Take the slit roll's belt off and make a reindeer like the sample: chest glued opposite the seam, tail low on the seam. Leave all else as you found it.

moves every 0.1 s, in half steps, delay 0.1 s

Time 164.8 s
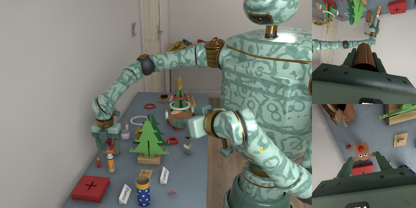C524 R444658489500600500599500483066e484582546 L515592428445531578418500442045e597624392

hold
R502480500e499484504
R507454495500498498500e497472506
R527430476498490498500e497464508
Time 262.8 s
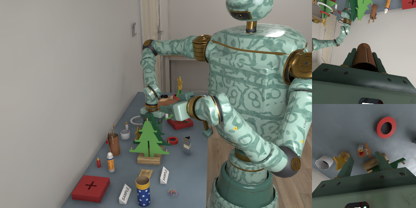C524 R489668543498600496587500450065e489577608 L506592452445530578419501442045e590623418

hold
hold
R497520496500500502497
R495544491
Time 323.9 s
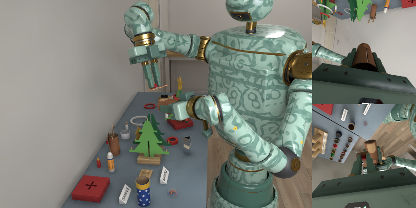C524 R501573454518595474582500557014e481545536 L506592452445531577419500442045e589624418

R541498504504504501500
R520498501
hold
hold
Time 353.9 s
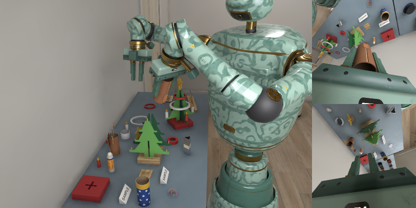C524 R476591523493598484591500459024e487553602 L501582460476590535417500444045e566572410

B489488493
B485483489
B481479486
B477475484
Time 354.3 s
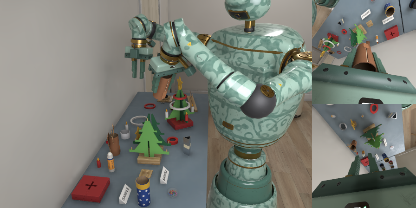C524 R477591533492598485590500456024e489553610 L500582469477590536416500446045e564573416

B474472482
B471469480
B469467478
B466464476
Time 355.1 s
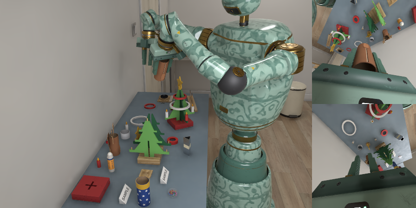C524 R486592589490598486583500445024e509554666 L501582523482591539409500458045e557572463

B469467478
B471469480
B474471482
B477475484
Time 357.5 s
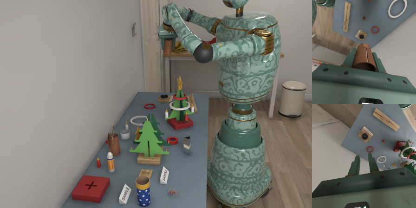C524 R515591701487598489565500424024e558554768 L512582633493591542401500484045e550572560

B480463480
B482467482
B484470484
B486474486
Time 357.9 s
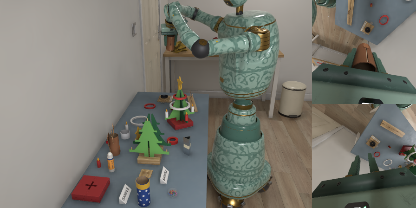C524 R523591722486598489561500421024e569554787 L516582655495591542401500489045e550572580

B489479489
B492485491
B495490494
hold
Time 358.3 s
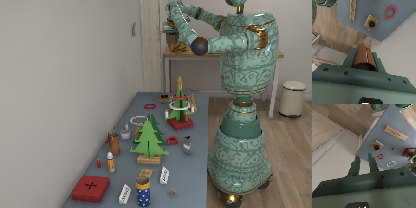C524 R528591732486598490559500419024e575554795 L518582665497591542400500492045e550572589

hold
hold
hold
hold
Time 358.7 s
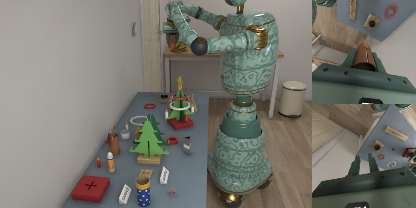C524 R528591732486598490559500419024e576554797 L518582665497590542400500492045e550572590

hold
hold
hold
L504530499496500501500
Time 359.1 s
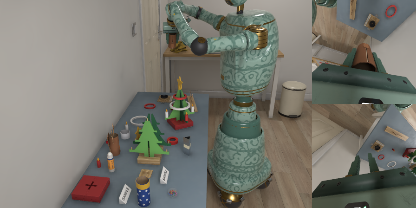C524 R528591733486598490559500419024e575553796 L518582665497590542400500492045e550573590

L506564501490502499500
L508592501486502500500
L508604501484502500500e507560507
L510614501482502500500e510568511
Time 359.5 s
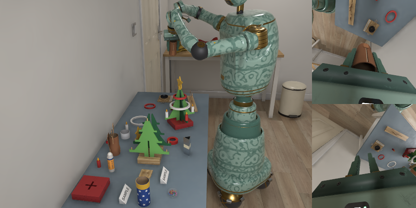C524 R528591733486598490559500419024e575553796 L520600665497594534400499493045e551582591

L510614501482502498500e512564514
L510616501482502498500e514562514
L510614501484502498500e516560516
L510614501482502500500e519560520
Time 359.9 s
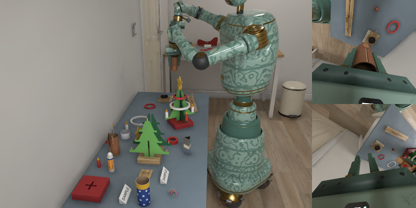C524 R528592733486598490559500419024e575554796 L522625665499598522400500495045e554595594

L510612501482504500500e519558524
L510614503482504500500e522558527
L510614501484502498500e524556529
L510610501484502500500
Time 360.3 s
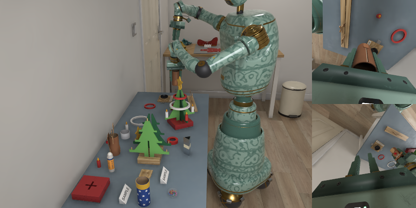C524 R528591733486598490559500419024e575554796 L523646666500599510400500497045e557605598

L510608501484502500500
L508586501486502500500
L504556499
L502526500496500501500
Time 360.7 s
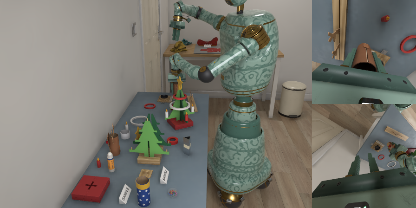C524 R528591733486598490559500419024e575553796 L525667666501600499400501499045e563615605

hold
hold
hold
L500522500
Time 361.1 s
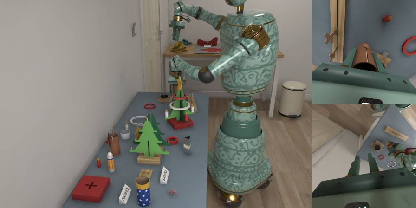C524 R528591733486598490559500419024e575553796 L525668666501600498400501499045e563615605

L500544500
L500540500
L500522500
hold
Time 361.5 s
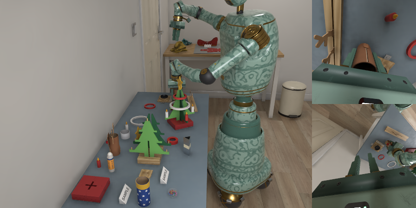C524 R528591733486598490559500419024e575553796 L525676666501600498400501499045e565618607

hold
hold
L500500500500500500517
hold
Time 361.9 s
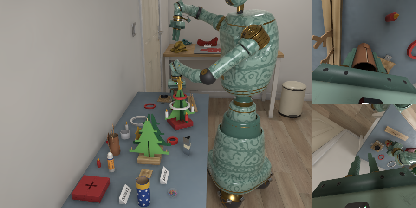C524 R528591733486598490559500419024e575553796 L525676666501600498400500499060e565618607

hold
L502500500
hold
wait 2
L500474500
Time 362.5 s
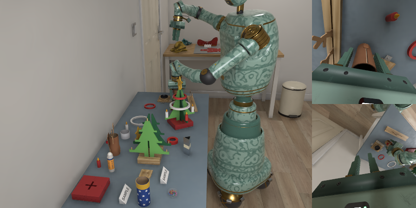C524 R528591733486598490559500419024e575553796 L525676666501600498400501499062e565618607

L500448500
L500424500
L502414500500500500497
L508412497
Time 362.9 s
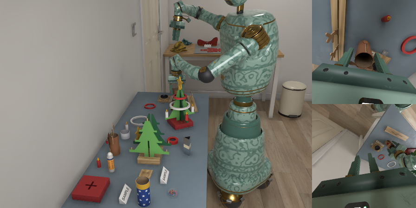C524 R528591733486598490559500419024e575553797 L525662666500600499400500499059e561612604

L517422494500500498497
L543450488e492480471
L568482483500500500497
L590508478502500500500
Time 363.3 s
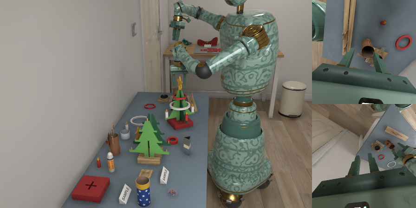C524 R528592733486598490559500419024e576553796 L533651664500600499400500499053e559608598

L591520475502500500497
L570524482
L547522489500500498497
L522514495
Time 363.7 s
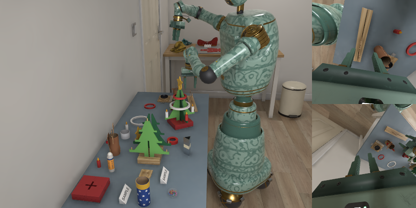C524 R528591733486598490559500419024e576553796 L548655660499600500400499499047e563611590

L508506497500500498497e508510499
hold
L502500500500500500497
L502500500500500500500
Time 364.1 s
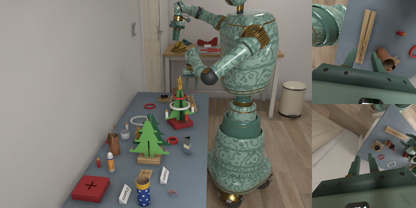C524 R528591733486598490559500419024e576553796 L548656660500600500400500499041e564612590

L502500500500500500497
L500498500
hold
L500504500
L504532497
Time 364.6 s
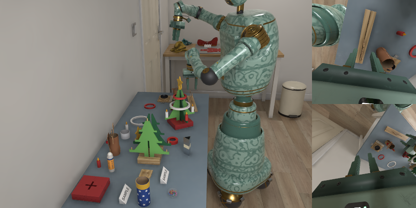C524 R528591733486598490559500419024e576553796 L549656660500600500400500499038e564612590

L505560495
L505566495500500500497
L502554498
L500530500
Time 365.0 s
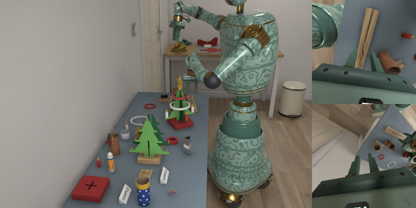C524 R528591733486598490559500419024e576553796 L549667659500600500400500499035e570620590

L500510500
hold
L502500500500500500465
hold
